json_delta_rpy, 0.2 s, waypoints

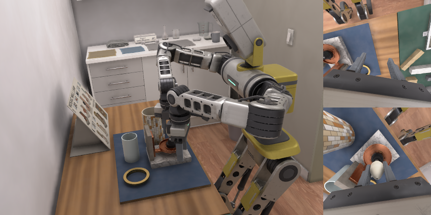R 376 -26 940, 0 0 -100, -89 45 0, 33. L 375 224 993, 0 0 -100, 38 92 0, 62. Base. Camera 531 1052 1551, -11 -90 -42, -99 15 -8

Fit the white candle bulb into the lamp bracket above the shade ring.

{"right": {"position": {"x": 0.0, "y": 0.0, "z": -5.0}, "grip": 0.28}, "left": {"position": {"x": 0.0, "y": -0.1, "z": 0.0}}, "base": {"forward": -0.2, "left": 0.0, "turn_left": 0.0}}
